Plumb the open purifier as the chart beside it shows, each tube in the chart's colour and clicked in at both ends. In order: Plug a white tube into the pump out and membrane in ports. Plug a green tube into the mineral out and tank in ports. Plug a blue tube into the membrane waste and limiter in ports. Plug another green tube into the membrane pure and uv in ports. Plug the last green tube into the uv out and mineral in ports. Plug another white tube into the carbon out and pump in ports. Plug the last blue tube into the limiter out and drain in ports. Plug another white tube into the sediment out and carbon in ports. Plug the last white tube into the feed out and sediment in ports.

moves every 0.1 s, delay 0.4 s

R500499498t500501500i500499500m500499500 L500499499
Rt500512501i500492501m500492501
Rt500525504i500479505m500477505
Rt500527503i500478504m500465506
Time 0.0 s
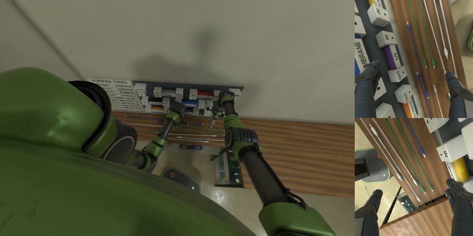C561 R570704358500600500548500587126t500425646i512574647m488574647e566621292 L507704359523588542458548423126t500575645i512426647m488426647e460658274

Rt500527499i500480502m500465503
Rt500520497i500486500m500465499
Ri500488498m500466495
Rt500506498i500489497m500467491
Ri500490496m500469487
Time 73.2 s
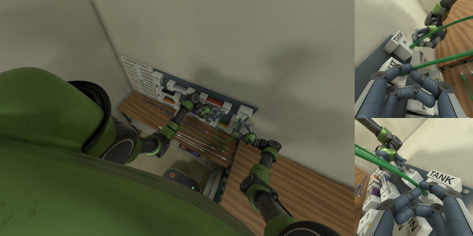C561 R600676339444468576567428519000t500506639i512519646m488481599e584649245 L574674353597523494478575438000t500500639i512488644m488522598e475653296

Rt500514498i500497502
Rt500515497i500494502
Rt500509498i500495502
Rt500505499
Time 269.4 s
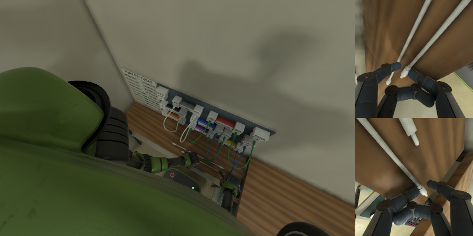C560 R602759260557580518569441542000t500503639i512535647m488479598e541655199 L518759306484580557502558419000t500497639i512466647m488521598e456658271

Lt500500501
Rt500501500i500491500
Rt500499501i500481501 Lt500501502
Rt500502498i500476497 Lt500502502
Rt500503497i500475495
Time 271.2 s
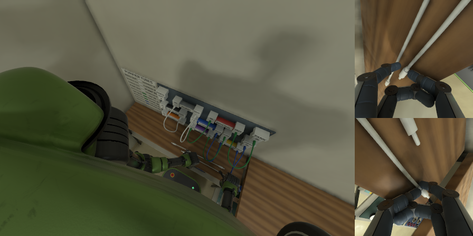C560 R602760260557580519569441542000t500506638i512519647m488480598e542655200 L518759306485580557502558419000t500496640i512466647m488520598e456658272

Lt500497497i500525496
Lt500495494i500525494
Lt500494494i500527489
Li500529486
Lt500494495i500529486
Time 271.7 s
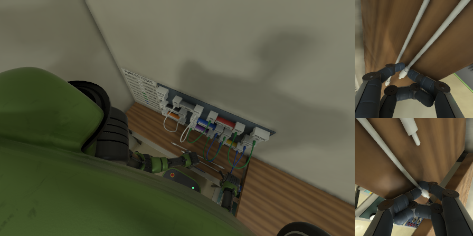C560 R602760260557580519569441542000t500506638i512519647m488480598e542655200 L518759306485580557502558419000t500496639i512480647m488520598e456658271

hold
Li500528485
Li500528486
hold
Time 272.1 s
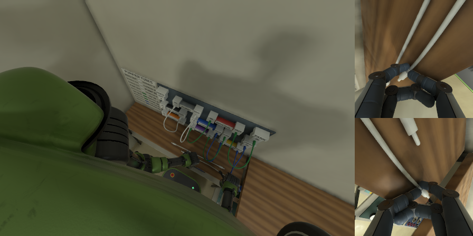C560 R602760260557580518569441542000t500506638i512519647m488480598e542655199 L518759306485580558502558419000t500497637i512483646m488521598e456658271

hold
R499493499 L499494498
R498485498 L499485498
R496475497500499500500 L498474497
R493469496500498500500 L496466497500502500500
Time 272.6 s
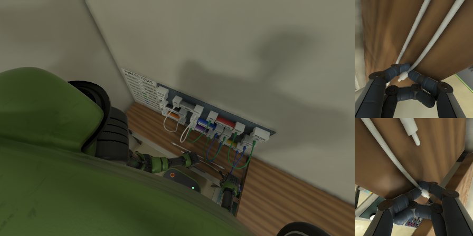C560 R602760260557580518569441542000t500506638i512519647m488480598e542655199 L518759306485580558502559419000t500497637i512484646m488521598e456658271

R486469494500495500500 L490463498499505501500
R478474494500492500500t500502497 L483464499498509502500
R468484494500487501500t500502496 L473469501497514503500
R460494497500482502500t500504494 L465474504496518504500
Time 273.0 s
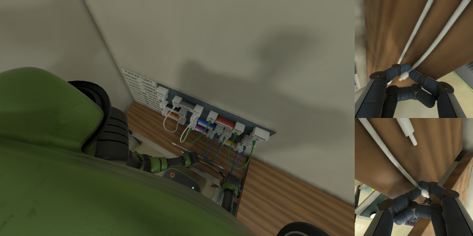C560 R601755259557580519569441542000t500506638i512518647m488480598e539654196 L518755306484581557502558419000t500499638i512486646m488522598e451658270

R453500504500478502500t500509492 L458479507495521504500
R449502511500476503500t500514491 L455481510495523505500
R447502518500475503500t500518490 L454482512494524505500
R447501524500475503500 L454483514494525506500
